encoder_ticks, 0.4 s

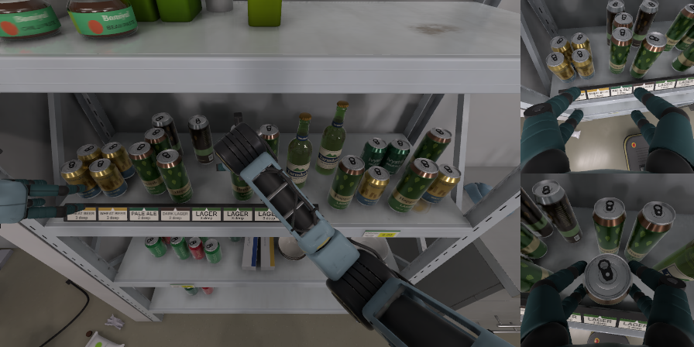R joints 42 -10 -42 90 -5 -92 127, 584 53 156, 69 8 -72, 11 -99 0, 52, tips 19 -33 130, 19 35 131, -19 36 131, -19 -35 131. L joints -6 36 43 137 60 -99 88, 419 398 209, 70 -11 -71, -15 -99 1, 71, tips 19 43 131, 19 -44 131, -19 -43 131, -19 44 131. Torso joints 933. Base. Head 0 45. Camera 136 3 556, 70 0 -71, 0 -100 0
2527,1934,1575,3072,1989,997,3492,52,19,-33,130,19,35,131,-19,36,131,-19,-35,131,1979,2458,2535,3606,2732,922,3053,71,19,43,131,19,-44,131,-19,-43,131,-19,44,131,933,0,0,2048,2048,2561

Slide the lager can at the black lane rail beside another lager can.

2568,1912,1614,2974,1879,953,3622,38,19,-17,127,19,9,124,-19,8,124,-19,-7,124,1979,2457,2536,3607,2733,922,3052,71,19,43,131,19,-43,131,-19,-44,131,-19,43,131,934,0,0,2048,2048,2560
